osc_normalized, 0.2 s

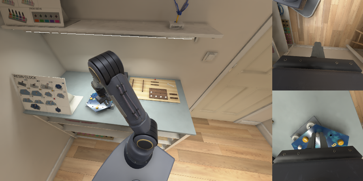R 457 -258 54, 0 -1 -100, 6 100 -1, 13. L 171 380 251, 1 0 -100, -48 88 0, 0. Base. Head -54 49. Camera 18 -63 687, 39 -53 -75, -81 -59 0

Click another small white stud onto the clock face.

[-0.003, 0.002, -0.014, 0.000, 0.000, 0.000, 1.00, 0.000, 0.000, 0.000, 0.000, 0.000, 0.000, 1.00, 0.000, 0.000, 0.000, 0.000, 0.000]
